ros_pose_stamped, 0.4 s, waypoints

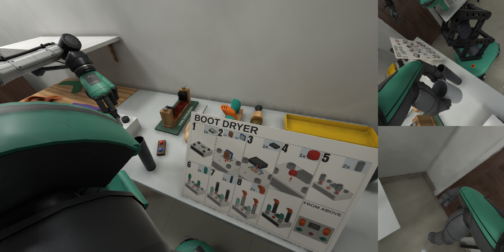R 437 -397 234, -1 1 -100, 82 -57 -1, 68, tips 15 5 124, 23 88 126, 6 88 125, -10 40 66, -21 39 60. L 174 564 243, 0 -1 -100, -4 100 -1, 36, tips 15 -20 124, 24 -71 126, 5 -70 125, -10 -42 56, -22 -42 51. Base. Head 46 38. Camera 117 62 534, 46 57 -68, 71 -69 -10
right_pose: {position: {x: 0.4373, y: -0.3966, z: 0.2344}, orientation: {x: -0.887, y: -0.461, z: 0.001, w: 0.004}}
right_gripper: {position: 0.0684}
right_thumb: {thumb_x: 0.0146, thumb_y: 0.0047, thumb_z: 0.1243}
right_index: {index_x: 0.0232, index_y: 0.0884, index_z: 0.1258}
right_middle: {middle_x: 0.0064, middle_y: 0.0879, middle_z: 0.1252}
right_ring: {ring_x: -0.0100, ring_y: 0.0402, ring_z: 0.0662}
right_little: {little_x: -0.0210, little_y: 0.0391, little_z: 0.0600}
left_pose: {position: {x: 0.1742, y: 0.5641, z: 0.2431}, orientation: {x: 0.021, y: -1.000, z: 0.004, w: 0.000}}
left_gripper: {position: 0.0358}
left_thumb: {thumb_x: 0.0152, thumb_y: -0.0196, thumb_z: 0.1245}
left_index: {index_x: 0.0235, index_y: -0.0709, index_z: 0.1257}
left_middle: {middle_x: 0.0053, middle_y: -0.0699, middle_z: 0.1253}
left_ring: {ring_x: -0.0097, ring_y: -0.0421, ring_z: 0.0560}
left_little: {little_x: -0.0216, little_y: -0.0416, little_z: 0.0507}
base: {forward: 0.0000, left: 0.0000, turn_left: 0.000}
head: {pan: 0.803, tilt: 0.665}

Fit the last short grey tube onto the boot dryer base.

right_thumb: {thumb_x: 0.0146, thumb_y: 0.0050, thumb_z: 0.1243}
right_index: {index_x: 0.0232, index_y: 0.0886, index_z: 0.1258}
right_ring: {ring_x: -0.0101, ring_y: 0.0402, ring_z: 0.0663}
right_little: {little_x: -0.0207, little_y: 0.0391, little_z: 0.0601}
left_pose: {position: {x: 0.1476, y: 0.6655, z: 0.1918}, orientation: {x: 0.166, y: -0.986, z: -0.001, w: -0.001}}
left_gripper: {position: 0.0214}
left_thumb: {thumb_x: 0.0178, thumb_y: -0.0515, thumb_z: 0.1144}
left_index: {index_x: 0.0216, index_y: -0.0542, index_z: 0.1205}
left_middle: {middle_x: 0.0053, middle_y: -0.0536, middle_z: 0.1194}
left_ring: {ring_x: -0.0098, ring_y: -0.0419, ring_z: 0.0565}
left_little: {little_x: -0.0212, little_y: -0.0417, little_z: 0.0506}
base: {forward: 0.0000, left: 0.0001, turn_left: 0.000}
head: {pan: 0.802, tilt: 0.664}
